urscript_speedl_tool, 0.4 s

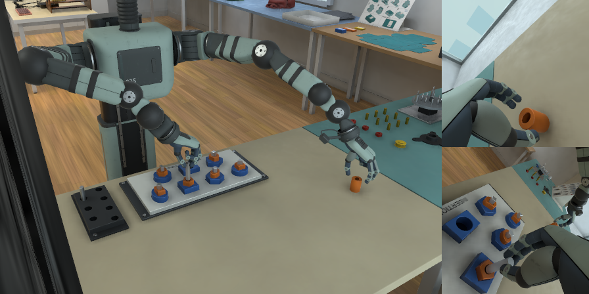R -89 593 971, 1 100 2, 90 -2 43, 6, tips 13 30 104, 20 49 105, 6 49 105, -8 33 50. L 414 645 996, 0 100 0, -80 0 60, 46, tips 13 -11 104, 20 -69 105, 5 -69 105, -8 -33 55. Base. Camera 698, 1 49 87, 100 -1 0

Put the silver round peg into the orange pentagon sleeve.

speedl(in_tool([0.001, 0.000, 0.016, 0.00, 0.00, 0.00]), a=5) # right
rq_move(255) # right
set_thumb([0.000, 0.000, 0.000]) # right
set_index([0.000, 0.000, 0.000]) # right
set_middle([0.000, 0.000, 0.000]) # right
set_ring([0.000, 0.000, 0.000]) # right
speedl(in_tool([0.000, -0.001, 0.021, 0.00, -0.02, -0.01]), a=5) # left
rq_move(112) # left
set_thumb([0.000, 0.003, 0.000]) # left
set_index([0.000, 0.003, 0.000]) # left
set_middle([0.000, 0.002, -0.001]) # left
set_ring([0.000, 0.000, 0.000]) # left
set_base([0.000, 0.000, 0.000])
